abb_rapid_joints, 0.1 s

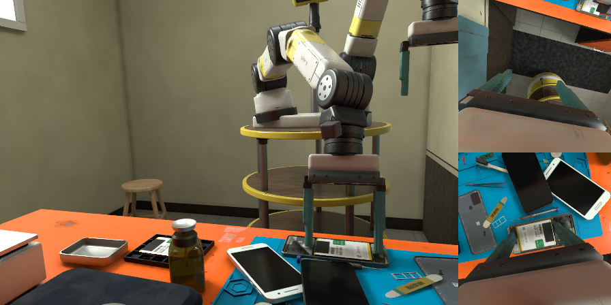R joints -21 79 1 44 -24 44 35, 820 124 24, 34 0 -94, 1 -100 0, 96. L joints 11 16 -6 108 -9 54 -12, 513 314 266, 0 0 -100, 0 -100 0, 110. Camera 1359 126 263, -93 -33 -16, -33 94 -5
T_ROB_R: MoveAbsJ [-21.3,79.3,1.1,43.8,-23.6,43.7,34.7], vmax, fine, tool0;
T_ROB_R: g_MoveTo 95.8;
T_ROB_L: MoveAbsJ [11.4,16.3,-5.8,108.0,-8.9,53.6,-11.8], vmax, fine, tool0;
T_ROB_L: g_MoveTo 110.0;

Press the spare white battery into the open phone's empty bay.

T_ROB_R: MoveAbsJ [-21.3,79.4,1.1,43.8,-23.6,43.5,34.7], vmax, fine, tool0;
T_ROB_R: g_MoveTo 100.8;
